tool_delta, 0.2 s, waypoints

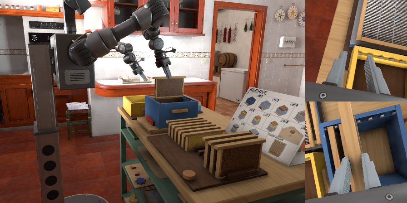R 102 160 1359, 40 91 14, 34 0 -94, 19. L -55 234 1761, 58 79 21, 34 0 -94, 30. Base. Camera 470, 0 23 97, 100 -1 0

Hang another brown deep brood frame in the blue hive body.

R484501537500500500481 L500500500500500500500 B500500500
